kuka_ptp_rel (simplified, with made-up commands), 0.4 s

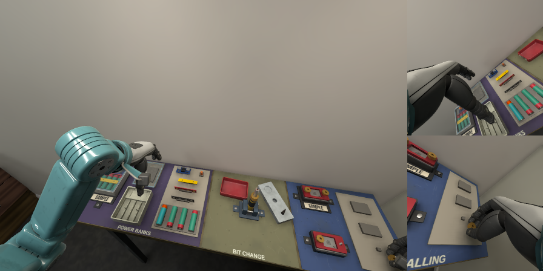R joints -23 37 21 115 21 -62 35, 343 -489 830, 0 0 -100, 86 -51 0, 11, tips 15 33 124, 24 59 126, 6 59 125. L joints 21 28 -16 144 20 -113 35, 387 214 1002, -1 0 -100, -100 0 1, 96, tips 15 12 123, 21 -106 124, 4 -106 125. Torso joints 350. Base. Camera 135 15 1411, 72 13 -69, 18 -98 0

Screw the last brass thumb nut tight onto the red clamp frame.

R: PTP_REL {A1 -2.44, A2 4.02, A3 -0.98, A4 5.92, A5 6.19, A6 0.53, A7 -5.60}
R: GRIP(0.0)
L: PTP_REL {A1 -0.01, A2 0.01, A3 0.03, A4 -0.05, A5 0.03, A6 0.05, A7 -0.02}
